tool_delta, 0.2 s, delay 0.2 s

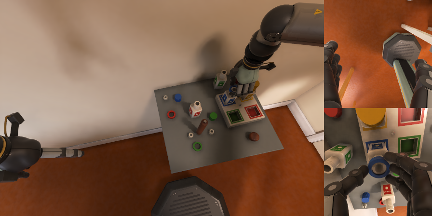R 272 569 342, 1 100 -2, 19 -3 -98, 34, tips 0 -25 145, 23 19 145, 0 27 147, -23 20 145. L -333 430 44, 0 100 0, 98 0 22, 126, tips 0 76 145, 23 -74 147, 0 -74 147, -23 -74 147. Base. Camera 707, -5 91 41, 100 6 0

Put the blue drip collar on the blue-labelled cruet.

R500500510500500500485t500506499i500500500m500490498r500501500 L500500500 B500500500
